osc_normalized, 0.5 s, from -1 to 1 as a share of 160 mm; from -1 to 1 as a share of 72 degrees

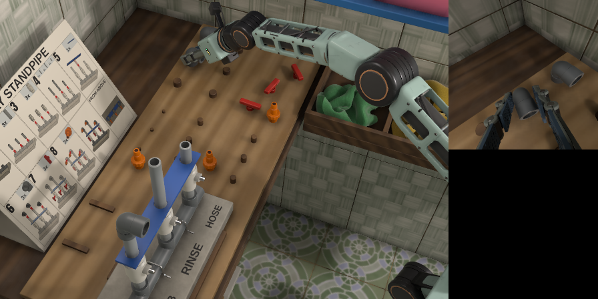R 897 -108 53, 70 -8 -71, -11 -99 0, 39. Base. Camera 68 777 1156, 40 -48 -78, -77 -63 0

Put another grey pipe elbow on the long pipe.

[-0.001, 0.004, -0.004, 0.000, 0.000, 0.000, 1.00, 0.000, 0.000, 0.000]
